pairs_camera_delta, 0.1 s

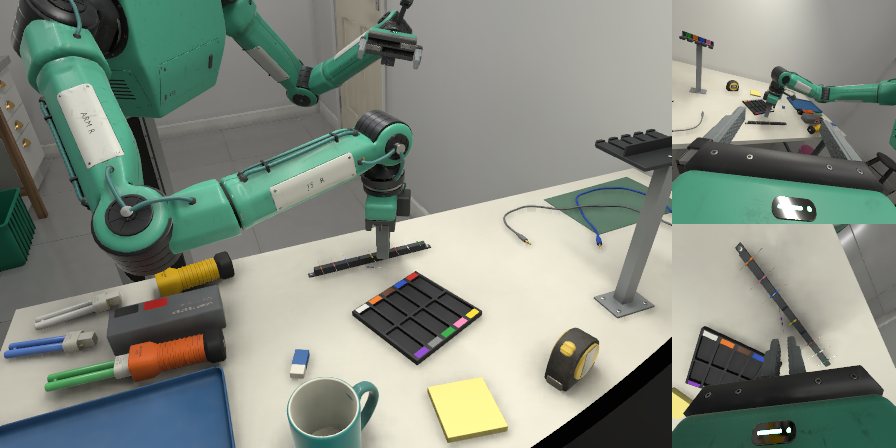R 83 43 847, 6 84 55, 17 -55 82, 12. L 114 -359 1041, -15 60 -79, -98 -19 4, 110. Camera 542, -6 -84 -54

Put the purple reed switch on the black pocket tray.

R: position x=+0 y=+3 z=+2 | L: position x=+0 y=+0 z=+0
